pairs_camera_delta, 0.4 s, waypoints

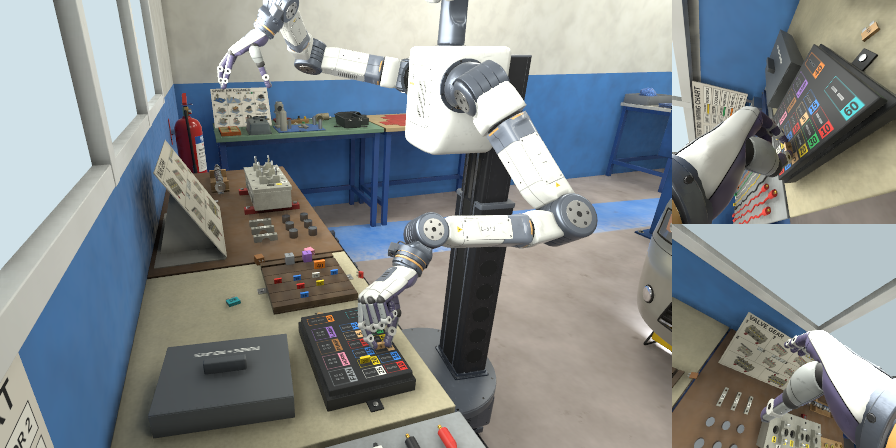R -240 -375 1113, 0 92 39, -98 8 -17, 96, tips 15 -12 123, 21 106 124, 4 106 125, -13 107 122, -28 104 102. L 85 215 765, 7 99 -11, 94 -3 35, 2, tips 14 -37 123, 15 -64 125, 6 -45 63, -10 -43 56, -22 -41 51. Base. Camera 1352, 0 -92 -39

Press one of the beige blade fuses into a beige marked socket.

R: position x=+0 y=+0 z=+0 thumb thumb_x=+0 thumb_y=+0 thumb_z=+0 | L: position x=+0 y=+0 z=+0 rotation rx=+0.0 ry=-0.2 rz=+0.1 grip=+6 thumb thumb_x=+0 thumb_y=+4 thumb_z=+0 index index_x=+0 index_y=-4 index_z=+0 middle middle_x=+0 middle_y=+0 middle_z=+0 ring ring_x=+0 ring_y=+1 ring_z=+0 little little_x=+0 little_y=+0 little_z=+0 | base forward=+0 left=+0 turn_left=+0.0
